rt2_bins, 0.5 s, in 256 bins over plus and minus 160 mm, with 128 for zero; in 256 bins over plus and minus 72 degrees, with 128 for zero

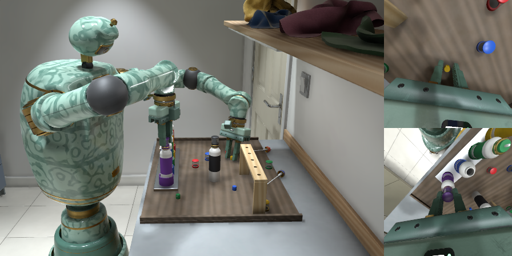R 379 -83 171, 0 0 -100, 26 97 0, 23. L 556 181 23, -10 -18 -98, -87 50 0, 24. Base. Camera 715 -1080 570, -23 92 -32, 97 24 0

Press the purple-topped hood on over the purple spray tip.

0 128 128 129 128 128 128 178 128 128 128 128 128 128 255 128 128 128
